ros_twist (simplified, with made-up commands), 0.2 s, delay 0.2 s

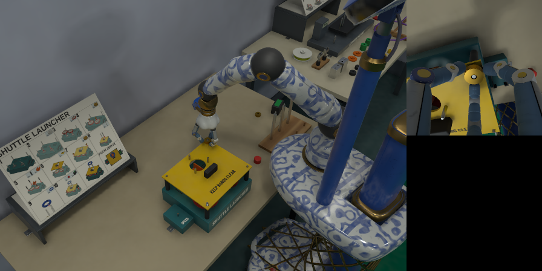R 449 227 901, 0 0 -100, -57 -82 0, 31, tips 0 -23 146, 18 13 146, -21 13 147. Base. Camera -418 936 2022, 56 -44 -70, -62 -78 0

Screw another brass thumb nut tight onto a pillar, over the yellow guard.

twist: {linear: {x: -0.002, y: -0.004, z: -0.003}, angular: {x: -0.01, y: 0.00, z: 2.10}}
gripper: {position: 0.036}
thumb: {thumb_x: 0.000, thumb_y: 0.000, thumb_z: 0.000}
index: {index_x: 0.000, index_y: 0.000, index_z: 0.000}
middle: {middle_x: 0.000, middle_y: 0.000, middle_z: 0.000}
cmd_vel: {linear: {x: 0.000, y: 0.000}, angular: {z: 0.00}}
